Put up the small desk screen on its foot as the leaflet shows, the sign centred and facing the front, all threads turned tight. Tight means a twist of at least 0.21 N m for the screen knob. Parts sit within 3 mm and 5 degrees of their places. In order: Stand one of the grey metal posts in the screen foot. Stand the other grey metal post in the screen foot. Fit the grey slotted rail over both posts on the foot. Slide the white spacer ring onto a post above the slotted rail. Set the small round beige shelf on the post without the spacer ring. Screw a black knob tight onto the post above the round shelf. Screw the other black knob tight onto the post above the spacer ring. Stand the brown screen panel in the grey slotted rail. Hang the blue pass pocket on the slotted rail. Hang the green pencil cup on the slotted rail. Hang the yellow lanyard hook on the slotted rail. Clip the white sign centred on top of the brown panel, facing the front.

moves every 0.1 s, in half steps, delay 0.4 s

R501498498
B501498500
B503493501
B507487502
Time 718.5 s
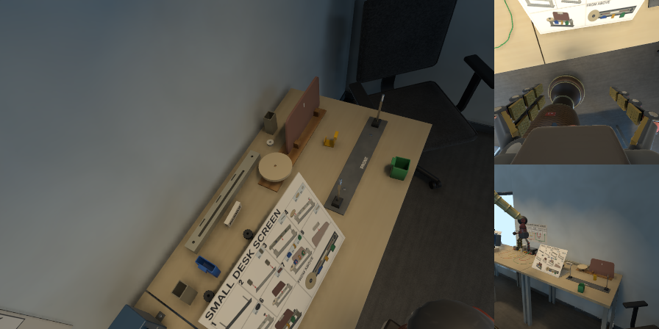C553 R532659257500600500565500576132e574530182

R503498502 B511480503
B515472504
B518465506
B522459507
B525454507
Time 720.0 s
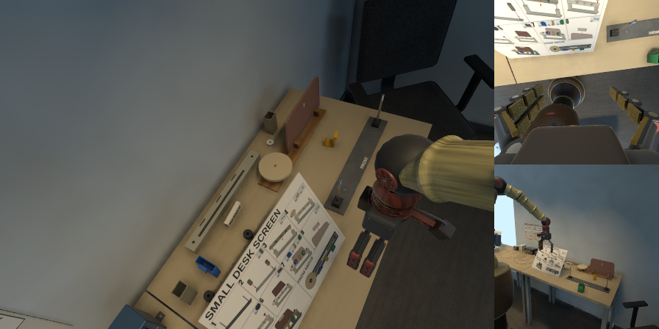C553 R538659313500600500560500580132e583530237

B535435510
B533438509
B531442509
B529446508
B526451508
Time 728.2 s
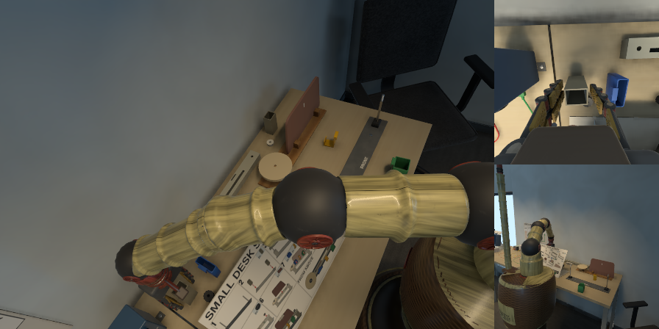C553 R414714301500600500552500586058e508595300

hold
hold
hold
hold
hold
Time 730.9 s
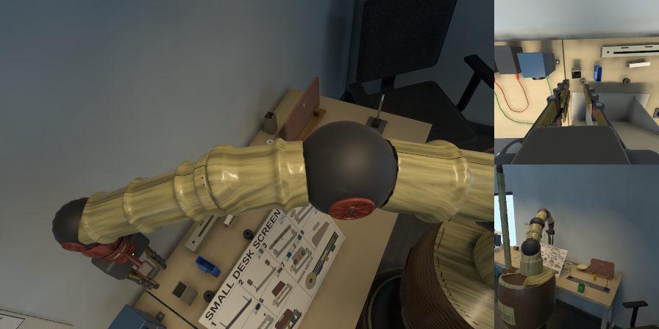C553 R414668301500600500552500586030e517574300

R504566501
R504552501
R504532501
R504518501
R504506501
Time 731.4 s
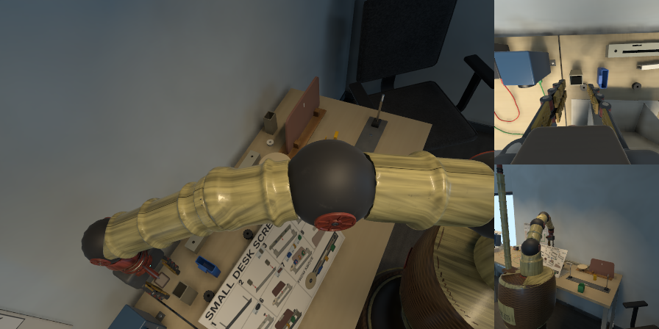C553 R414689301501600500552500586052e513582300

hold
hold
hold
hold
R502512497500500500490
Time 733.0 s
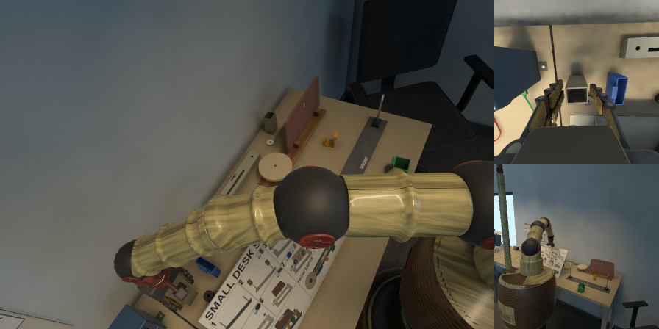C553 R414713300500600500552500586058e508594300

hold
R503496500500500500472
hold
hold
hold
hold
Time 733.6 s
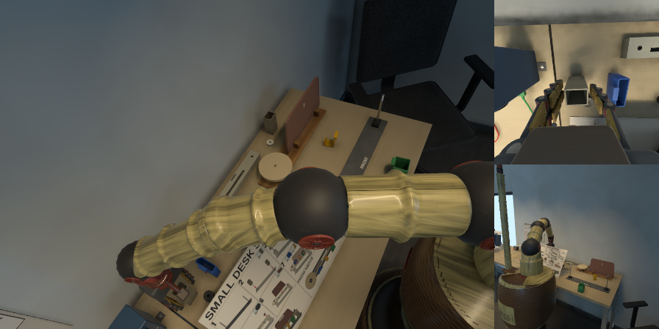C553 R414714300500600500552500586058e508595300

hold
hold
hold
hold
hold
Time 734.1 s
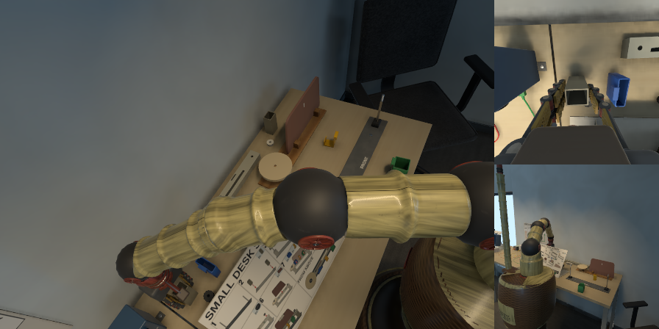C553 R414714300500600500552500586042e508595300

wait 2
R504472501
R503444500
R502404501
R502382501
R502364501
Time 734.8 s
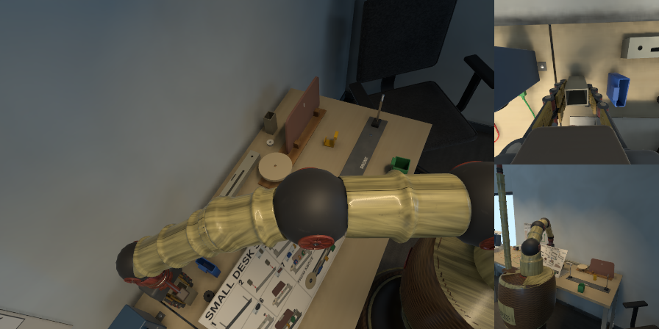C553 R414714300500600500552500586041e508595300

R503358500
R502356501
R502356501
R502354501
R503354500
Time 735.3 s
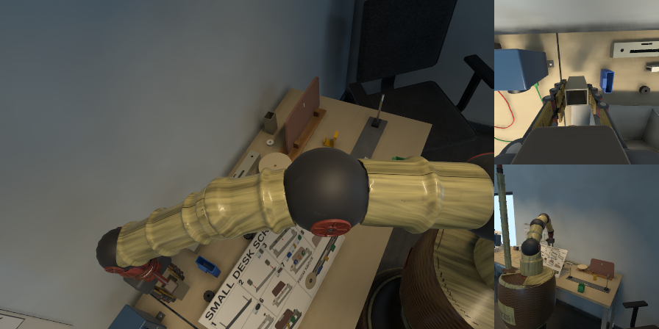C553 R414693300499600500552500586041e513583300

R506354502
R516358505
R543370514
R573388520
R602428530
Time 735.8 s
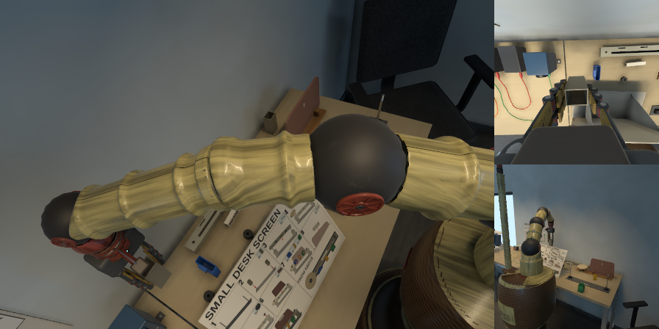C553 R414661300499600500552500586041e519570299

R619464534
R627498537
R628512538
R632520539
R634522540500502497500
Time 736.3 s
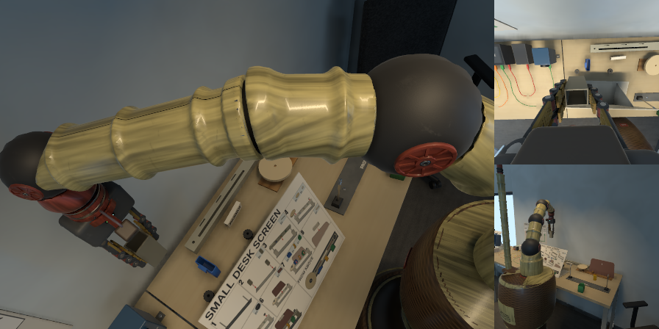C553 R426630304499600500552501586041e533552301

R634520543
R632520546
R630522552
R625524559
R620526568
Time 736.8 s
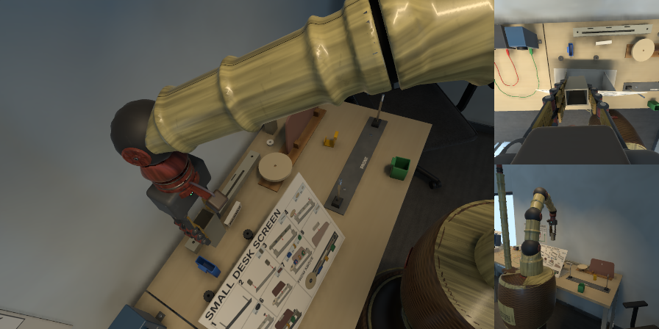C553 R455633313499600500552501586041e560535303

R615524574
R613526580
R608526586
R604528591
R600530596
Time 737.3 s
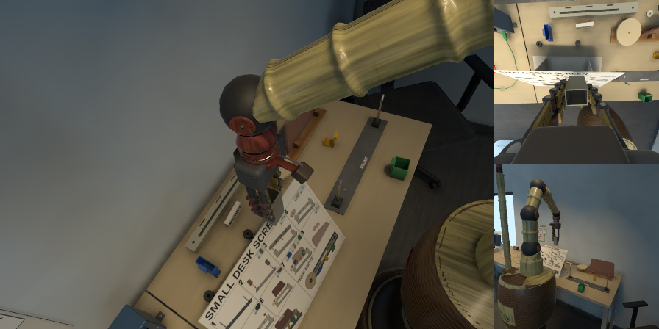C553 R490640328499600499552501585041e583528305

R596534597
R593540595502502497500
R580554582
R561570564
R540576540
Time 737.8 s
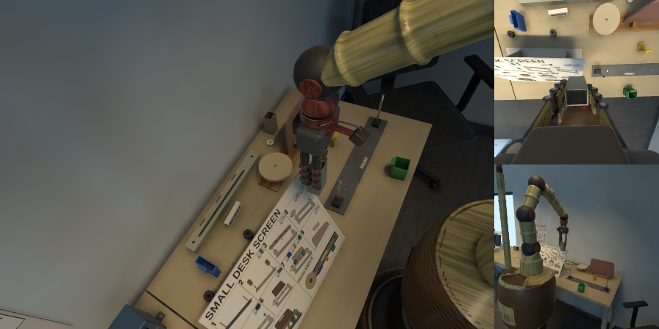C553 R516648349499600499552502585041e596526306

R521570522
R508550509
R503532502
R500514500
hold
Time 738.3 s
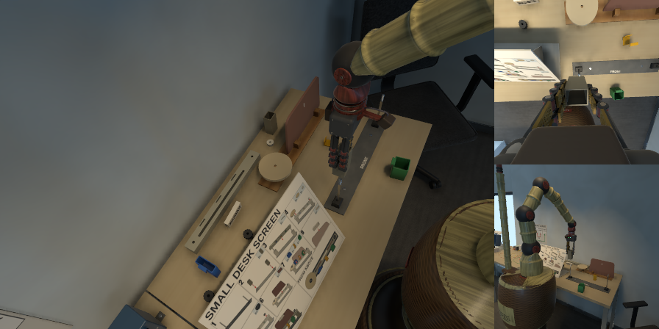C553 R533663368500600499553501585041e594529313

hold
hold
hold
hold
R501498498
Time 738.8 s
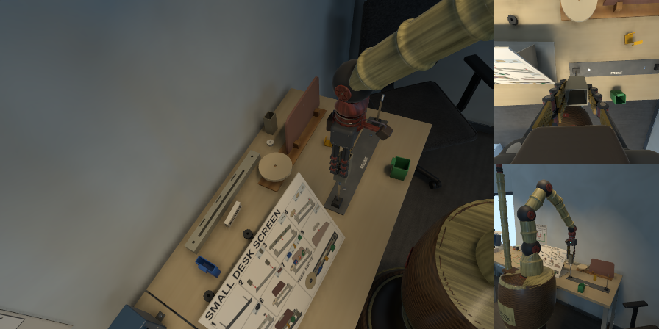C553 R534672369500600500553500585041e590531317

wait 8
R501514498500500503500
R503536500
R503564500500500503500
R502580501
R501594498
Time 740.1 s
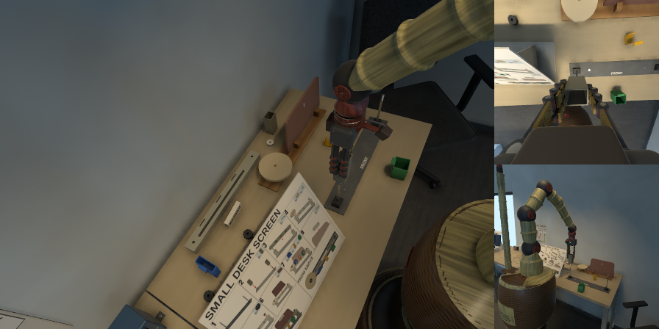C553 R534672369500600500553500585041e590531317

R504596498
R505586497
R504570498
R501550498
R502536497
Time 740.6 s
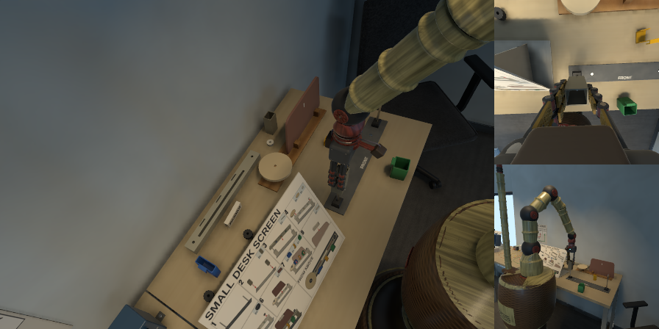C553 R533691369499600500553501585041e582537325

R503518500
hold
hold
hold
R501496498
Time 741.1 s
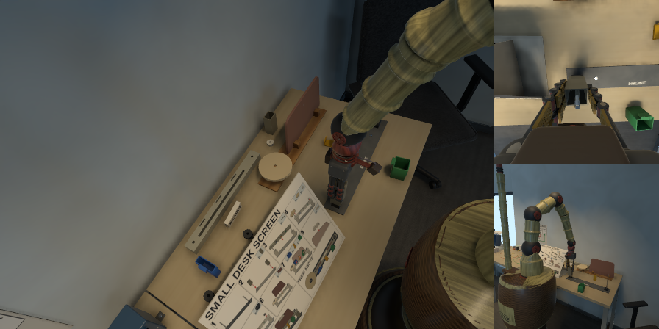C553 R534707369499600500553501585041e573546334

hold
R501496498
R501496498
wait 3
R503502500
R503506500
R501508498
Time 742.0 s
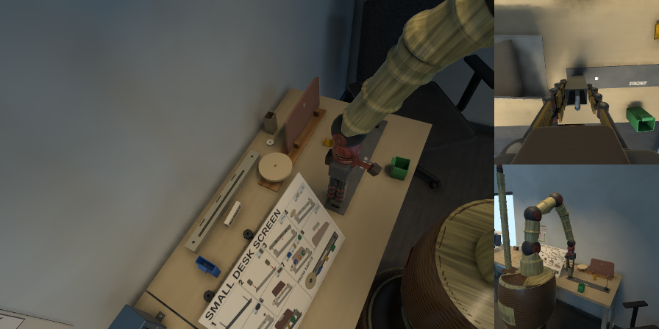C553 R534707369499600500553500585041e572546334

R501508498
R501508498
R503508500
R501508498
R501510498
R502510497
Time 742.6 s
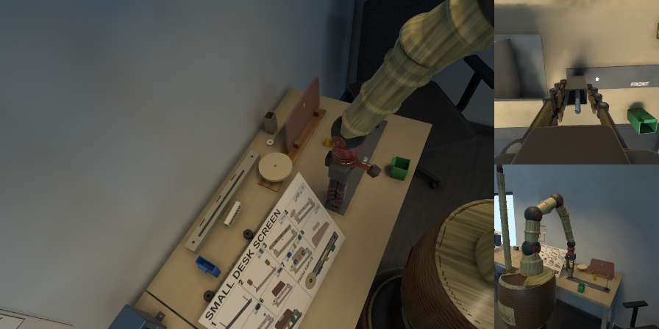C553 R534709368499600500553500585041e571548335

R502508497
R502508497
R502508497
R502506497
hold
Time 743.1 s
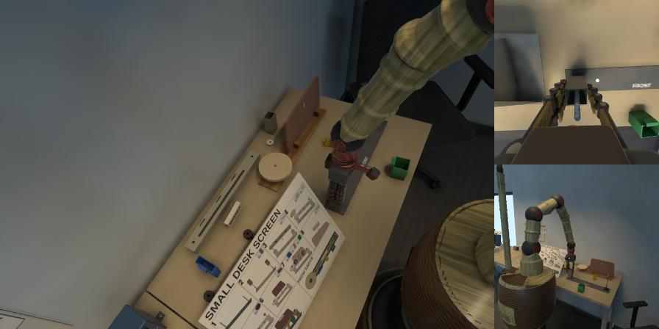C553 R534712369499600501553500585041e569549336

hold
R501496498500500500500
hold
hold
hold
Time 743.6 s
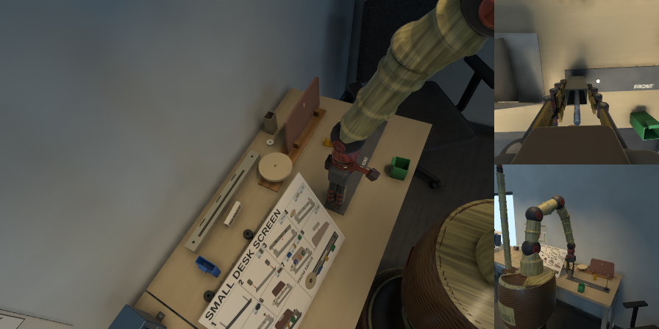C553 R534713369499600501553500585041e569550337

R501498498500500500521
R501500498
R502502497499500502500
hold
hold
hold
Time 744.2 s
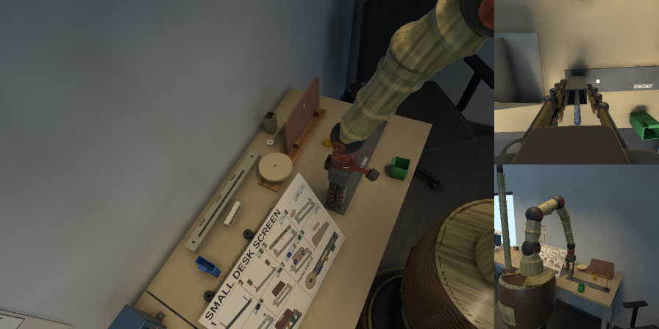C553 R533713369499600501553500585041e569550337

hold
hold
hold
hold
R501474498500500500506
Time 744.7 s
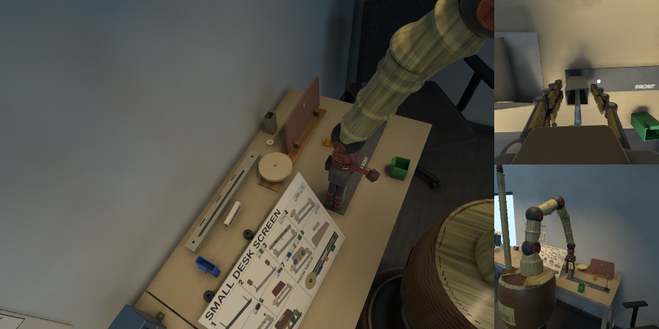C553 R534714369498600500553500585062e569551338

R501446498
R502408501
R500386503
R492370517
R483370535500500500500
R466388565
R453412591502500501500
R443444613
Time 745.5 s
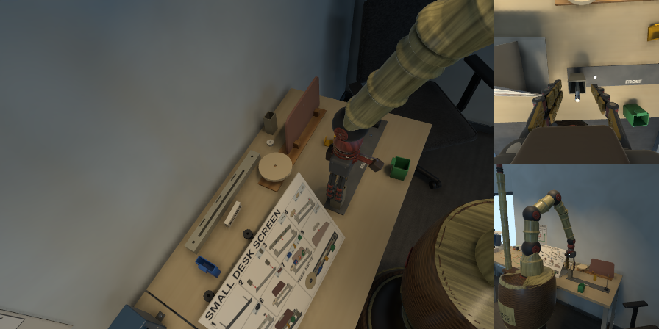C553 R534702369498600501553500585065e577541330

R438466622502500504500
R436482625503502505500
R436486625
R436488625505500504500
R436490625505500507500
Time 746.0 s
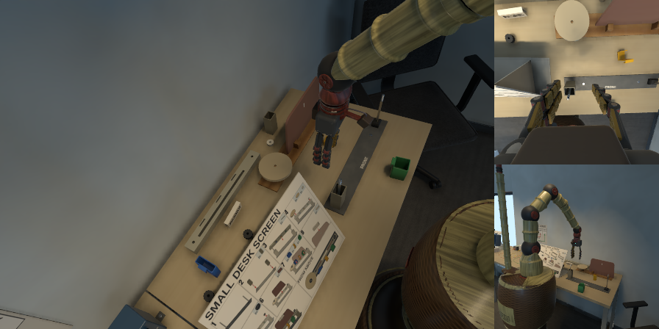C553 R524674385497600502553500585068e582536328

R436490625505500507500
R437490624506500505500
R434494624506500505500
R435502622506500505500
R439528615505500507500
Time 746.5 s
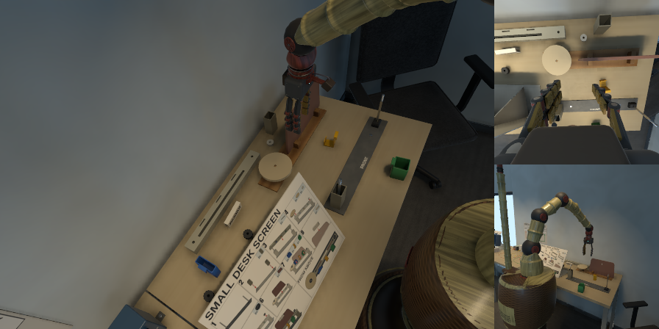C553 R507671417494600503553501585068e570546347

R446558600505500507500
R461588571
R475596544
R491590518
R498572503
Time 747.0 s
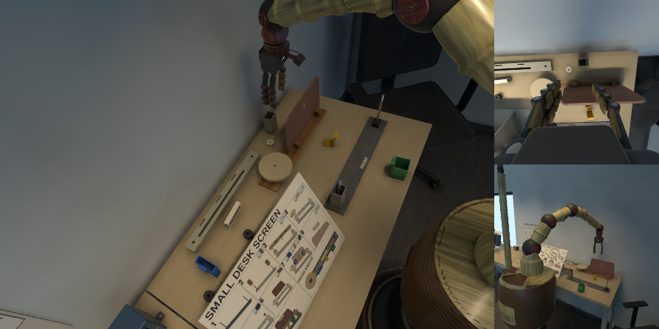C553 R492670445491599505553501585068e559565366

R501548498
R500528497
R501514498
R501504496502500501500
hold
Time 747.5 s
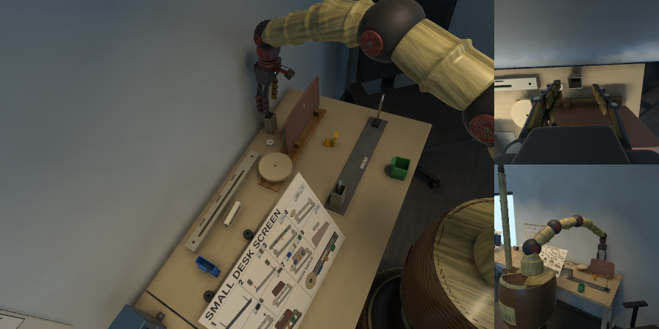C553 R485694459489599506553501585068e552584377

hold
hold
hold
R498512496500500500490
R495530493
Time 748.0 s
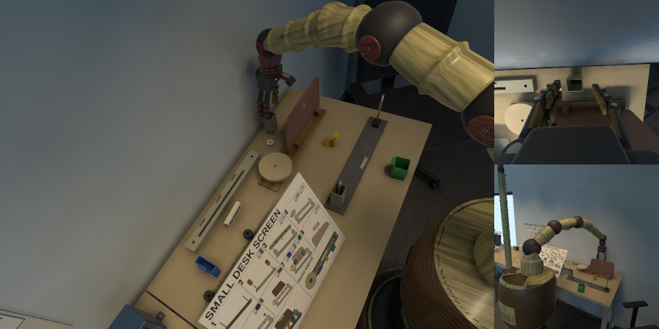C553 R485698459488599507553501585068e552586377

R493544492501500498500
R495544493
R498544496
R501542496
R502532497
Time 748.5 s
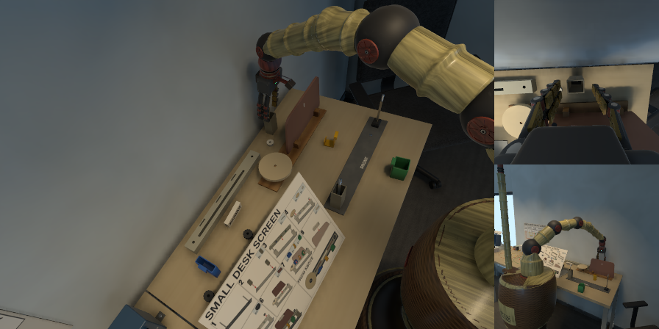C553 R484702458488599507553501585068e551588378

R502522497
R501508498
R500500497
hold
hold
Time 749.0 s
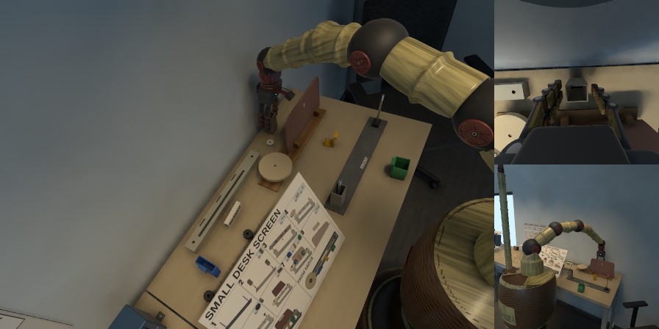C553 R483713458489599507553500585061e549595379

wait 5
R501494496
hold
hold
hold
R502496497500500500472
hold
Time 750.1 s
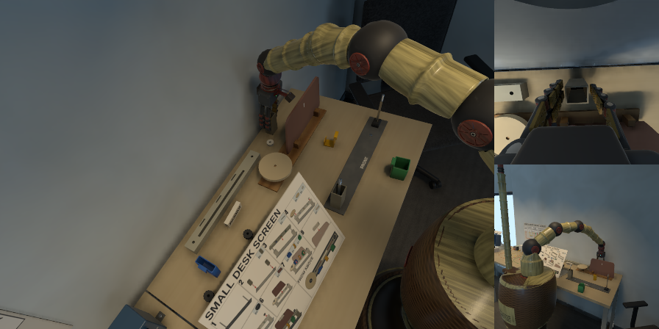C553 R483714458489599507553500585058e549596379

hold
hold
hold
hold
hold
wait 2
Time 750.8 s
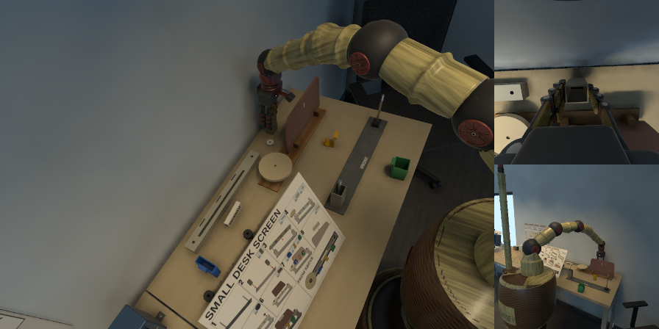C553 R483714458489599507553500585046e549596379

hold
R500470497
R500442497
R500400497
R504378495
R501358498
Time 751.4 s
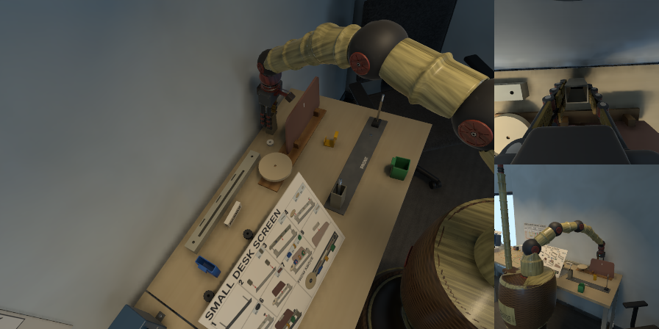C553 R483714458489599507553500585041e549596379

R503354500
R510354497
R524358496
R557374492
R594400488
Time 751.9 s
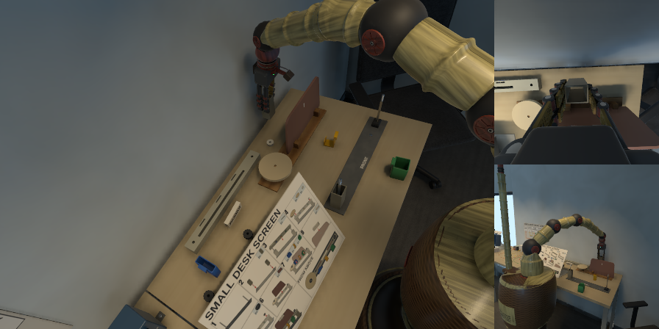C553 R483687458488599508553500585041e552582375

R624440486
R638474485
R643500484
R642508483
R643512481
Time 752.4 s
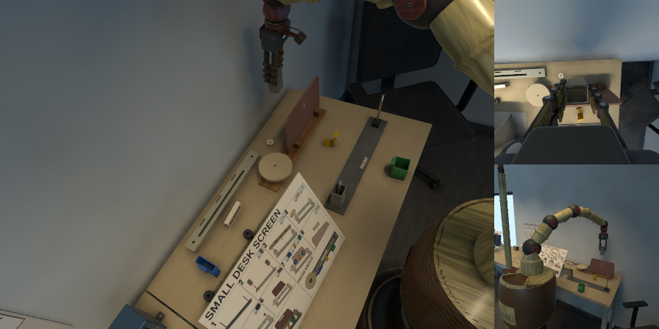C553 R497658457488599508553500585041e562564368

R643512481
R645510482
R643510484
R643510484
R640512481
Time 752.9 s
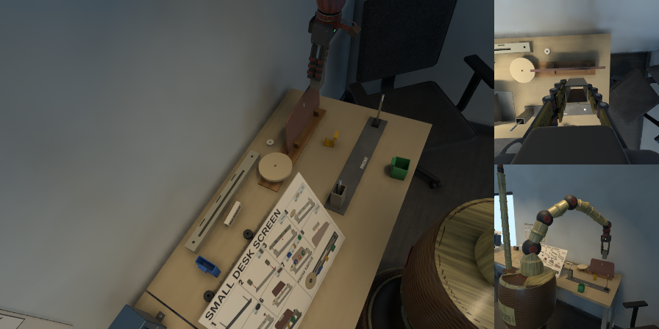C553 R532660454488599508553500585041e581550361

R633512484
R619514485
R591526488
R560538492
R529538495
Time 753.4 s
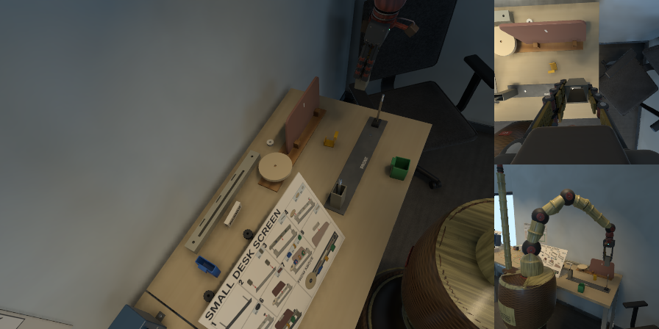C553 R568663450487599508553500585041e597544356

R509526495
R501510496500500500500
R501500496
hold
hold
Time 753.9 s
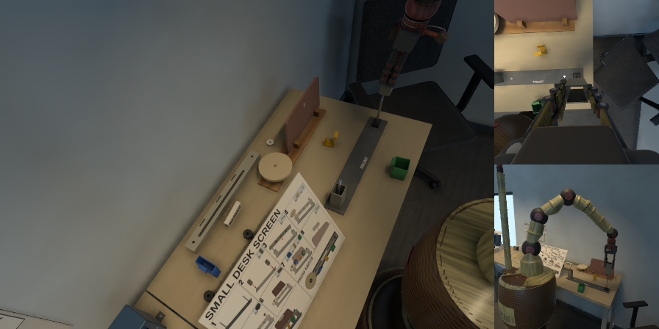C553 R585672449488599507553500585041e604544357

hold
hold
hold
hold
hold
hold
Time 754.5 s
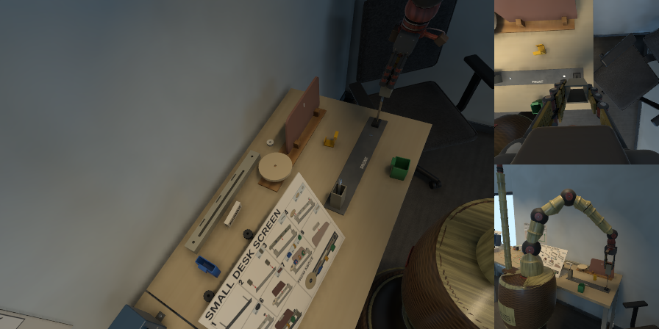C553 R585673449488599507553500585041e604545358

R496512499
R492532501502500501500
R492562501
R496578499
R500592497
R501594496
R501586496
R501572496
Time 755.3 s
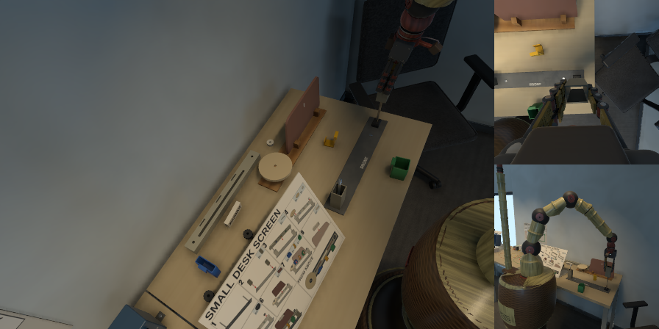C553 R584682449488599507553501585041e604548361

R501552496
R501536496
R501514498
hold
hold
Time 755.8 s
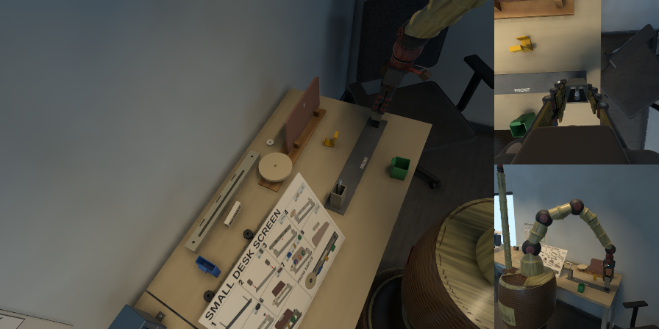C553 R584704449488599507553501585041e602559371

hold
R500496497
hold
hold
R500496497
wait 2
R500498497
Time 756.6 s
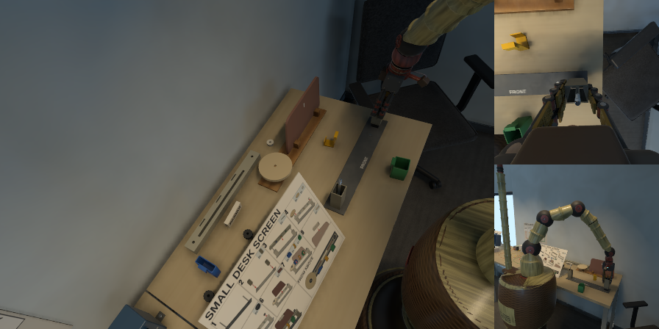C553 R584708449488599508553500585041e602562373

R501504498
R501508498
R501508498
R500506497
R498506496
R498508496500500500500
R498508496
R499508494
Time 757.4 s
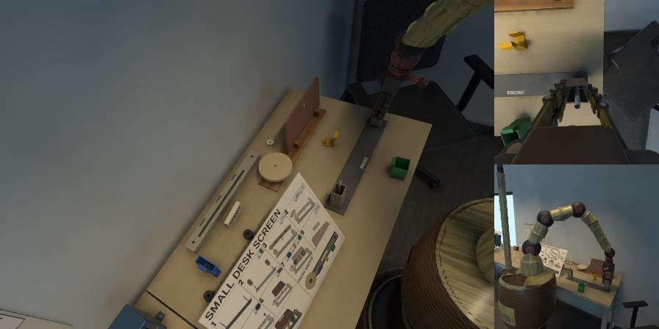C553 R584710450488599508553500585041e602563374

R499508494
R501508496
R500510497
R499510494
R500496497
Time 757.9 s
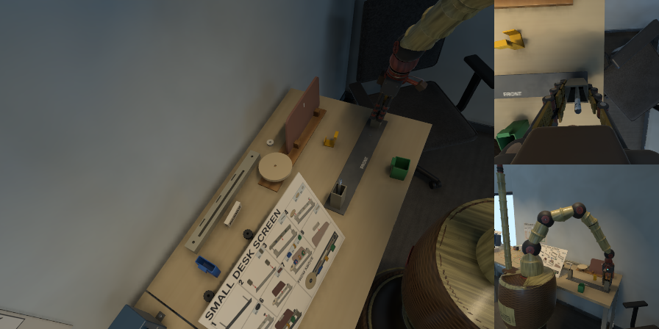C553 R584712450489599508553499585041e601564375

hold
hold
hold
hold
hold
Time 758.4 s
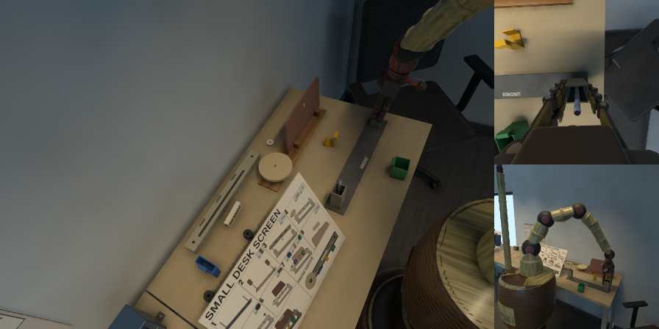C553 R584713450488599508553500585041e601565376

R499496494500500500521
hold
hold
hold
hold
hold
